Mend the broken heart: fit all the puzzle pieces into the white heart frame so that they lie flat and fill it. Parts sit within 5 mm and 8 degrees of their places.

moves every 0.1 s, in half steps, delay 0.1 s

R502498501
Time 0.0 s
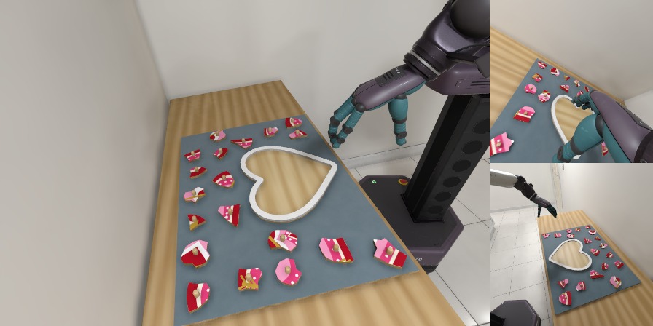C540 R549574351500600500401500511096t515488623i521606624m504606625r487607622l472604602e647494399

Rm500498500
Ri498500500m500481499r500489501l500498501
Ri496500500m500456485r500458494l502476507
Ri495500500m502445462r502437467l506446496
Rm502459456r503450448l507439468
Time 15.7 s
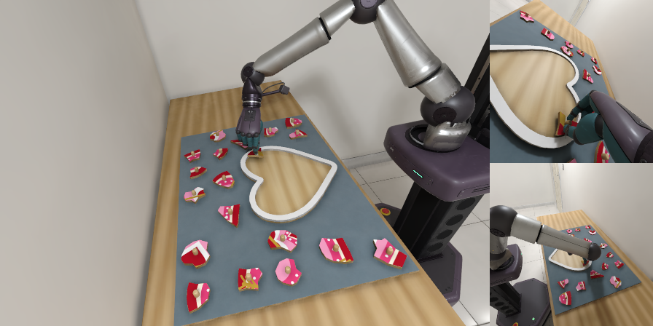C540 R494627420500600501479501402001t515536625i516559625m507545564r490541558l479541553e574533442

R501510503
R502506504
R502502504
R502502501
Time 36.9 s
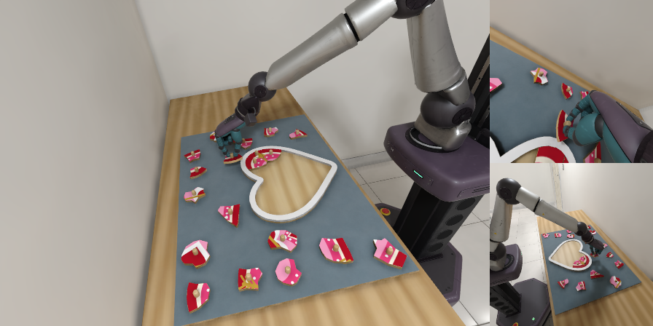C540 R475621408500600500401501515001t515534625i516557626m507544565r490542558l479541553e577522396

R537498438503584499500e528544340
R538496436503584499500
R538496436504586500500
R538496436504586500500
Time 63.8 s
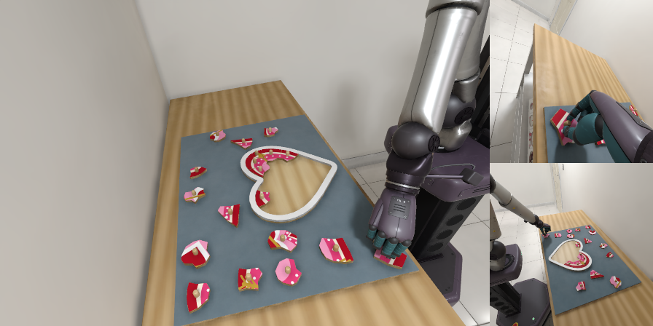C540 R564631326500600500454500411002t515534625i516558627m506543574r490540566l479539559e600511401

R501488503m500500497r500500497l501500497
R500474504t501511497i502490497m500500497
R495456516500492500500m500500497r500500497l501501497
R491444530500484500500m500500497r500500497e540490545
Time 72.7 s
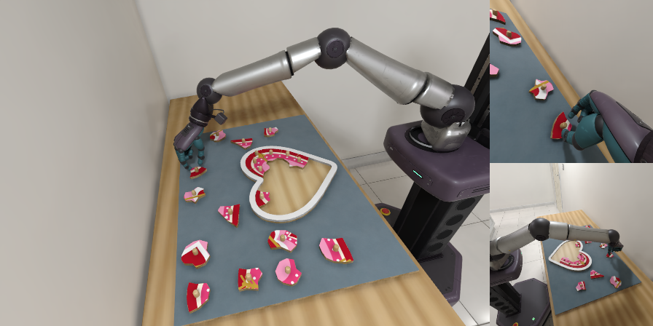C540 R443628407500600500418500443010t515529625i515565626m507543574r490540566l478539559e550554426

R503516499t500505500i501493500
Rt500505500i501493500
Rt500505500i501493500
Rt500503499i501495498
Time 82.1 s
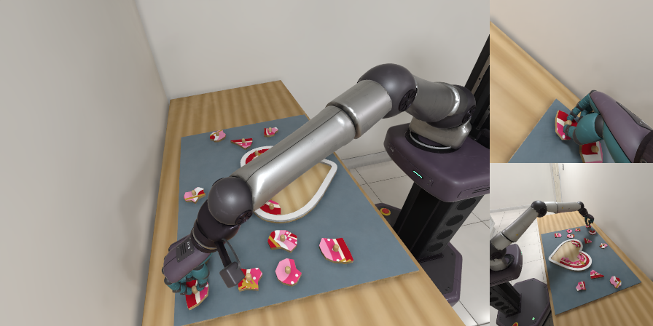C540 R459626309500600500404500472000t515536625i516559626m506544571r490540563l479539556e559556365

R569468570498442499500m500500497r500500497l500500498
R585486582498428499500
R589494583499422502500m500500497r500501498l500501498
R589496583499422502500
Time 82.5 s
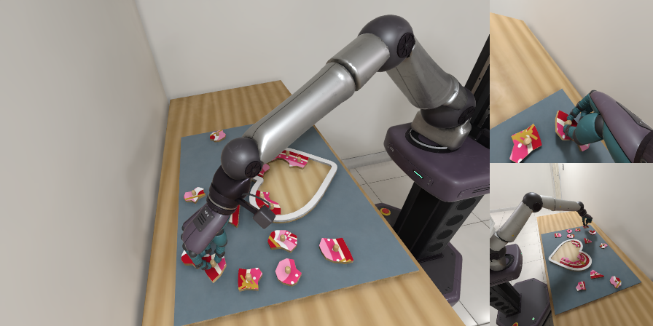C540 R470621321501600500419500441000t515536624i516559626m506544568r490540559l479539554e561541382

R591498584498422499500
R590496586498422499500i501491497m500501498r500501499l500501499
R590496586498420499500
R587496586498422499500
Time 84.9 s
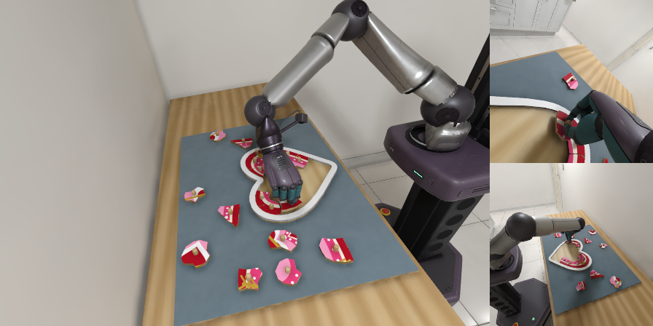C540 R514626363500600500538500407001t515536625i516559626m506545564r490542558l478541552e563541439

R503510499
R503512499
R501510498
R500506496
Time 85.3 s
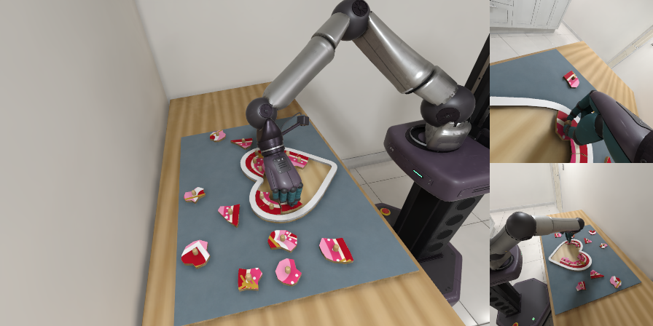C540 R514628363500600502537502407001t515536625i516559626m506545564r490542558l478541552e563541439

R500502496
R501502498
R500502500
hold
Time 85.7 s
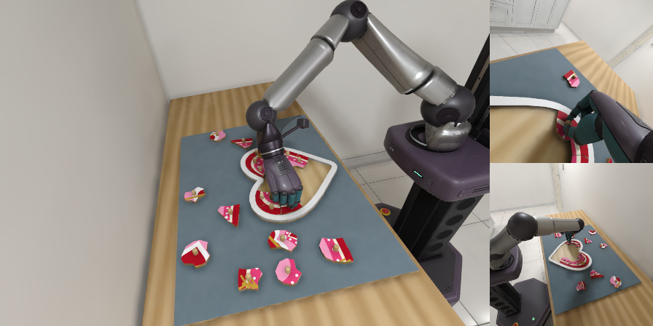C540 R514629363500600502537502407001t515536625i516559626m506545564r490542558l478541552e562542438

hold
hold
R502496501t501506498i501494498
Rt500502499i500498499
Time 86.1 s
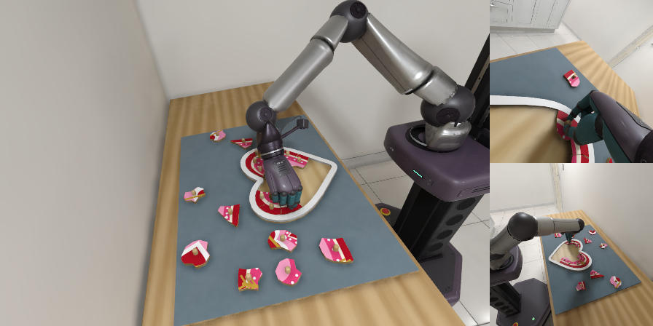C540 R514629362500600502537502407001t515536625i516559626m506545564r490542558l478541552e562542438

R502494501t500499500i500501500
R502492501t500497500i500503500
R502484501t500495500i499505500
R501476498499502502500t500491500i499509500m500500502r500500502l500500502
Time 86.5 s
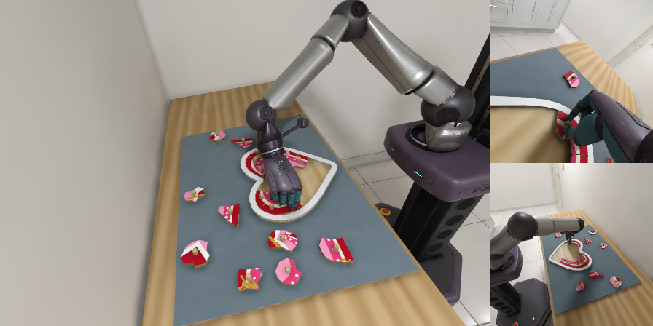C540 R514628363500600502537502407005t515533625i516561626m506545564r490542558l478541552e562542438

R497466493499510502500t500493500i499506500m500499506l500499503
R490462482499520502500t500496500m500499505r500499506
R479468463500542500500m500501504l500499502
R469480445500560500500m500500502r500499505l501498503
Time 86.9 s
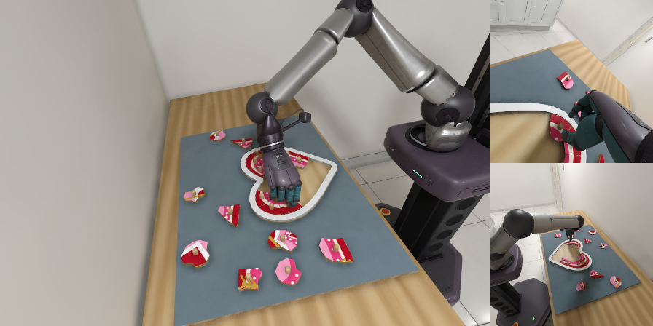C540 R513623361499600501530502404015t515526625i515568626m506544569r490541562l478540555e565539438

R460490432500574500500m500500502r500500502l501499503
R458496428499576502500m500500502r500500502l501499503
R458498428499578502500m500500502
R458500428498578503500m500500502
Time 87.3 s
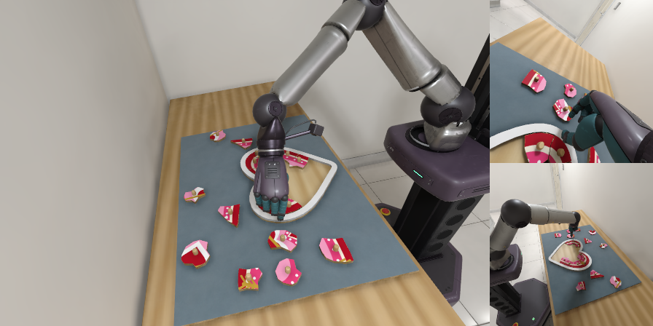C540 R506621349500600502487502401015t515526625i515568626m506544572r490541566l479539558e567533429

R458500428499580502500l500501501
R458500428499580502500m500500502
R457498430499580502500
R457498430500578504500
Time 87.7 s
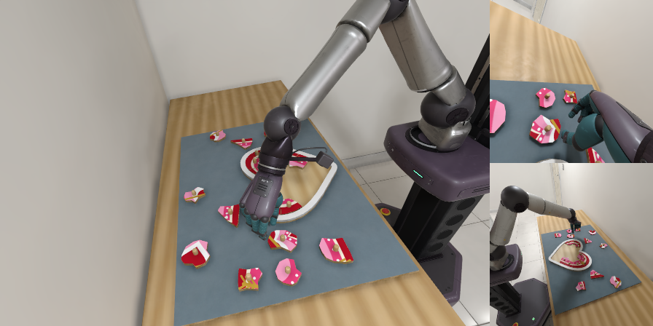C540 R498622336501600501442502418015t515526625i515568626m506544574r490541566l479539559e570527412

R459498431501578503500
R459496431501576503500
R461496438501572503500
R464498444500564504500
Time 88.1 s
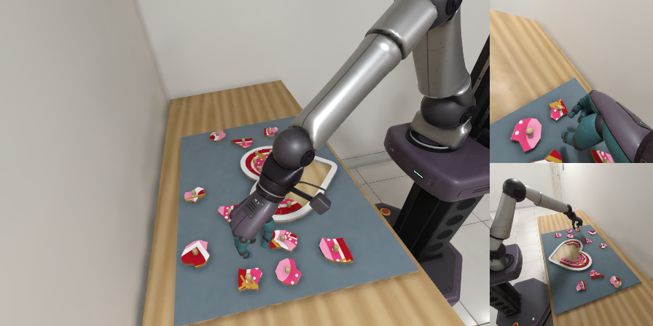C540 R491622324502600500412501453015t515526625i515568626m506544574r490541566l479539560e577525384

R473508457500548504500
R483520470501534503500
R492524486502518501500
R498522496
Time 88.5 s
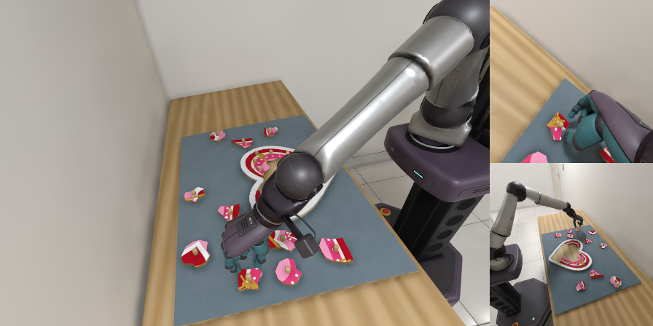C540 R486624316500600500402500479015t515526625i515568626m506544574r490541566l479539560e582531365

hold
R501506503
hold
hold
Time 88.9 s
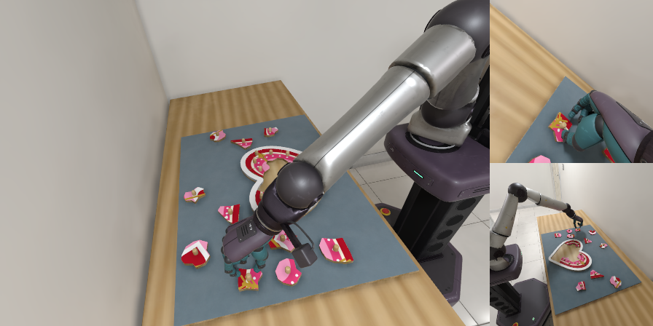C540 R486626316500600500402500481015t515526625i515568626m506544574r490541566l479539560e582533362

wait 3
R503512502t500506500i500494500
R503526502
R503528502i501494500
R502516501t500505500i501494500
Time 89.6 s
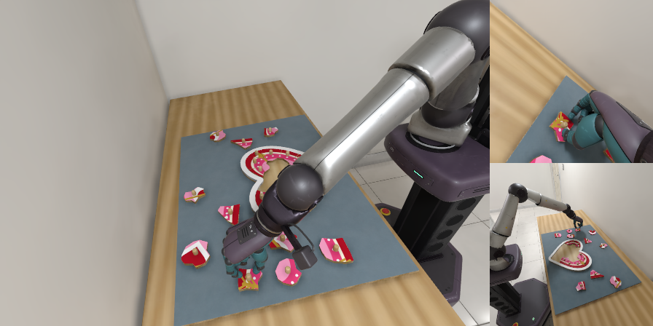C540 R486629316500600500402500481008t515531625i515563626m506544574r490541566l479539560e581535361

Rt500505500i501494500
Rt500505500i500494500
Rt500501499i500497499
Rt501505498i501493498m500500499r500500499l500500499
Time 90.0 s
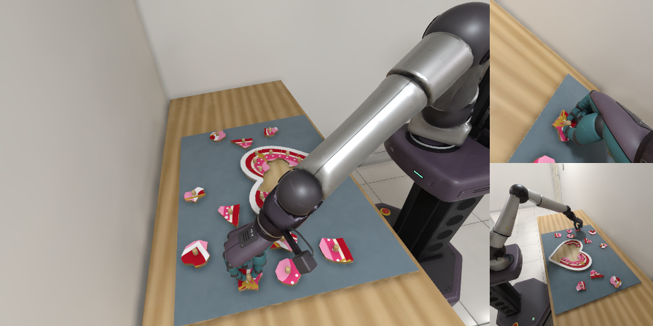C540 R486631316500600500402500481002t515534625i516559626m506544574r490541566l479539560e581535360

R501488503t501508497i501492497m500500497r500500497l500500497
R502474504
R506450509500492500500m500500497r500500497l501500497
R514438519500480500500m500500497r500500497l501501498
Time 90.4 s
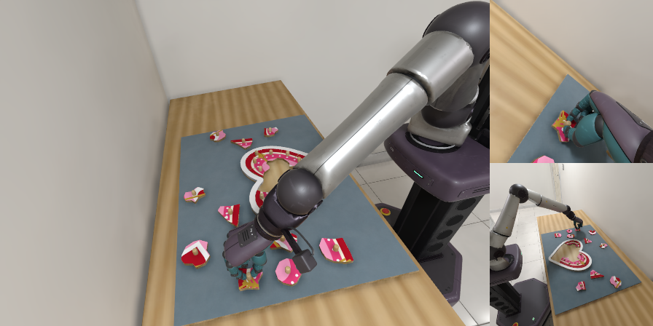C540 R486629316500600500402500481001t515534624i516557626m506544572r490541564l478539557e581534361

R526448538498456499500m500500497l501501498
R537470554498436499500m500500497r500500497l500500498
R542488565498424499500
R545494564499422502500m500500497r500501497l500500498
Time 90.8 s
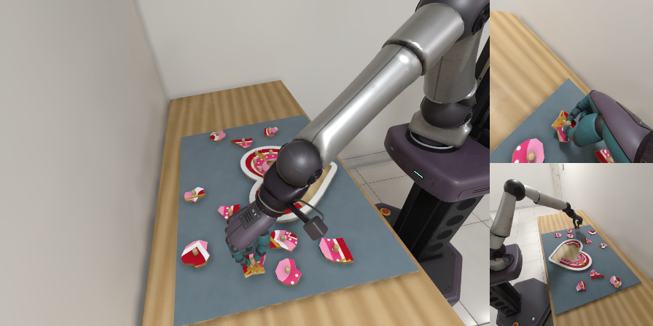C540 R491621323501600500411501455001t515534624i516557626m506544568r490541560l479540554e578525382

R546494565499420502500
R546496565498418499500
R548496566498418499500
R545496567497418498500i501492497m500500498r499501499l500501499
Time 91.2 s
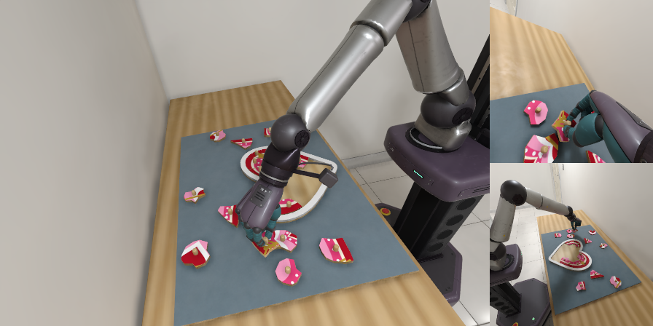C540 R497621332500600501437501423001t515534624i516557626m507544566r490541558l479540553e572524403

R548496566496418500500
R547496568497416498500
R547498568498416499500
R547498568498416499500
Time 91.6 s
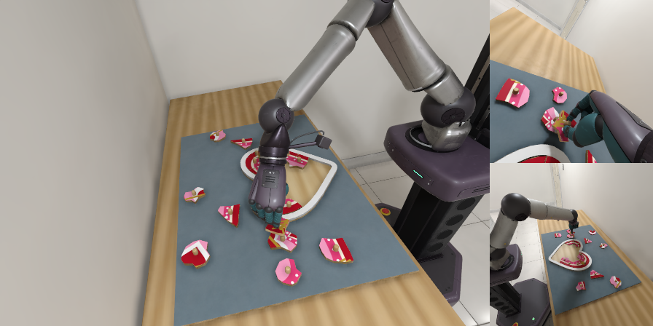C540 R505620344500600500481500402001t515534624i516557625m507544564r490542557l478541552e567531424

R547500568498418499500
R547500568498418499500
R547500568499418497500
R548500566501418498500
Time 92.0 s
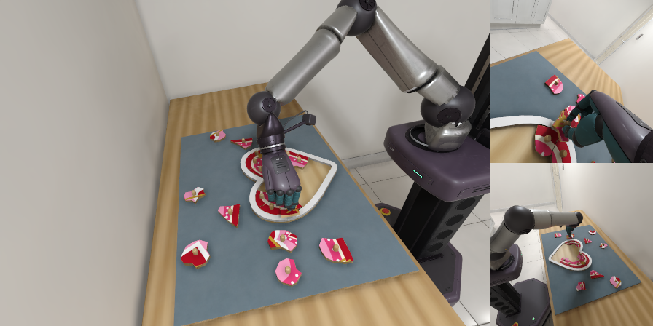C540 R513620355499600499531499405001t515534624i516557625m507544564r490542557l478541552e564538435

R544502561501424498500
R538506555500432500500
R530516543501448498500
R521524530501464498500
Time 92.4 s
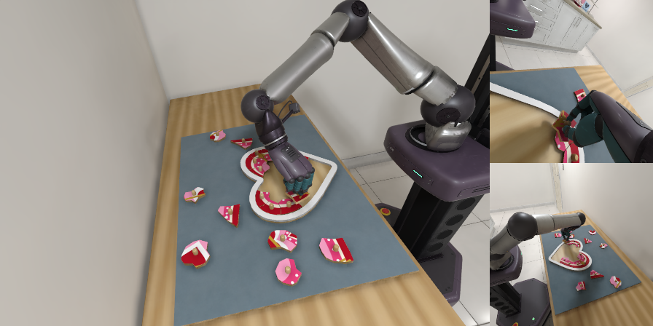C540 R520620366500600499570499429001t515534624i516557625m507544564r490542557l478541552e562542438

R514526516501480498500
R507524507
R503514502
hold
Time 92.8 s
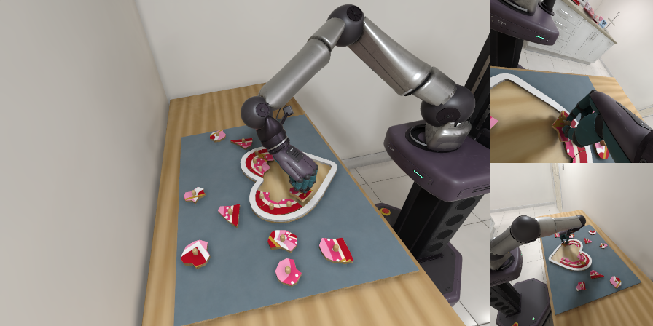C540 R523625370501600499581499441001t515534624i516557625m507544564r490542557l478541552e560545439

hold
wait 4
R503502499502502501500
R503506499503502502500
R504508498503502502500
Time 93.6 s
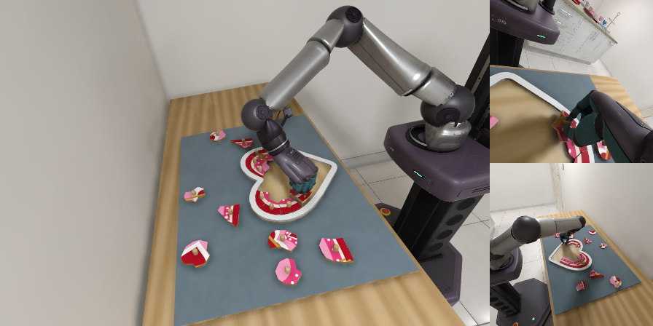C540 R523626370500600500581499441001t515534624i516557625m507544564r490542557l478541552e560545439

R503510499
R503510499
R502512501
R502510497
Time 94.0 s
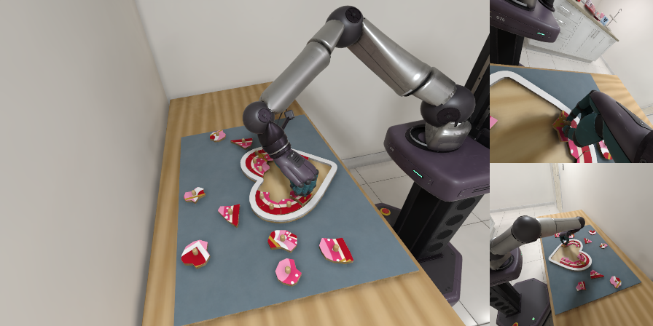C540 R523628370500600501580501440001t515534624i516557625m507544564r490542557l478541552e560545438

R502506494
R502504494
R500502496
hold
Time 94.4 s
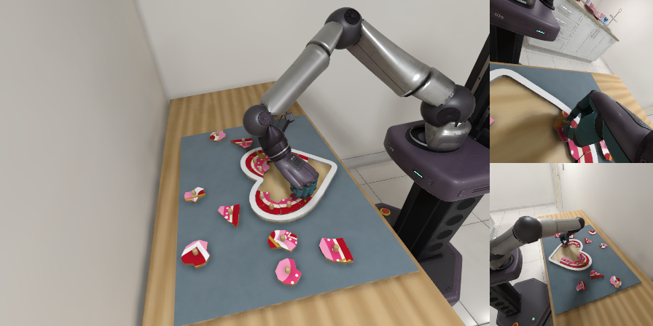C540 R523629369500600501580501440001t515534624i516557625m507544564r490542557l478541552e559546438

hold
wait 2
R502498501t500504499i500496499
R502496501t501500500i500499500
R502494501t500498500i500502500
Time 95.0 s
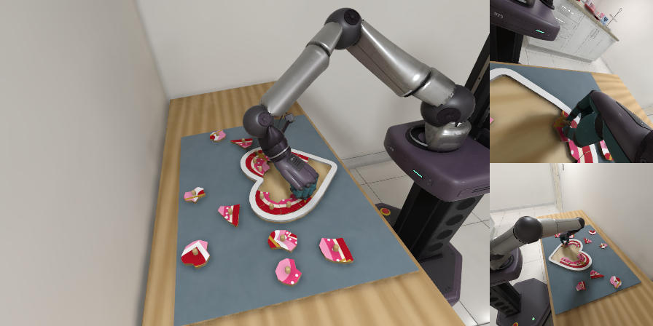C540 R523629369500600501580501440002t515534624i516557626m507544564r490542557l478541552e559546438

R502492501t500496500i500504500
R502486501t500492500i499510500m500500502r500500502l500499502
R500476500500502500500i499509500m500498504l500500503
R493466500500510500500t500497500i499505500m500499507r500498506l500499503
